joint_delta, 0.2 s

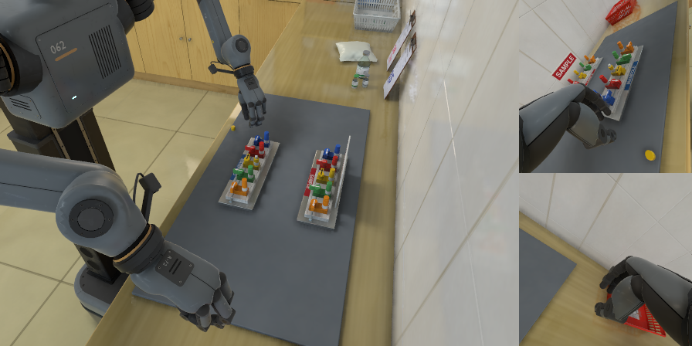R joints 98 94 -111 114 72 -38 49, 611 -353 251, 1 1 -100, 100 3 1, 28, tips 17 24 123, 25 68 125, 6 69 124, -13 40 67. L joints 86 114 -143 127 -17 2 82, 371 324 79, 0 0 -100, -82 57 0, 28, tips 16 -25 124, 26 -69 125, 6 -69 124, -13 -40 67. Torso joints 700. Base. Camera 786 -545 755, -29 66 -69, 92 40 0

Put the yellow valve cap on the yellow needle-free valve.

R500501500501500500500501t500500500i500500500m500500500r500500500 L520504474494513523455501t500500500i501499501m500500501r500500500 B500500500
